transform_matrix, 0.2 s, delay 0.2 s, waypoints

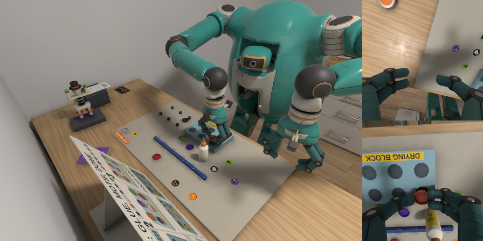R 430 65 47, -1 0 -100, -1 100 0, 21, tips 0 -22 129, 12 16 130, -12 16 130. L 427 318 119, 0 0 -100, 23 -97 0, 48, tips 0 33 130, 12 -32 131, -12 -32 131. Base. Camera 880 442 557, -51 -63 -59, -75 66 -5
right matrix: -1.000 -0.009 -0.012 0.430 -0.009 1.000 0.003 0.065 0.012 0.003 -1.000 0.047; gripper: 0.021; thumb: 0.000 -0.022 0.129; index: 0.012 0.016 0.130; middle: -0.012 0.016 0.130
left matrix: 0.974 0.228 -0.002 0.427 0.227 -0.974 -0.004 0.318 -0.003 0.003 -1.000 0.119; gripper: 0.048; thumb: 0.000 0.033 0.130; index: 0.012 -0.032 0.131; middle: -0.012 -0.032 0.131
base: 0.000 0.000 0.000

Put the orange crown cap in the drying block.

right matrix: -1.000 -0.003 -0.013 0.430 -0.003 1.000 0.010 0.068 0.013 0.010 -1.000 0.025; gripper: 0.007; thumb: 0.000 -0.019 0.128; index: 0.012 0.014 0.129; middle: -0.012 0.014 0.129
left matrix: 0.974 0.226 0.000 0.426 0.226 -0.974 -0.003 0.318 -0.001 0.003 -1.000 0.119; gripper: 0.049; thumb: 0.000 0.033 0.131; index: 0.012 -0.032 0.130; middle: -0.012 -0.032 0.130
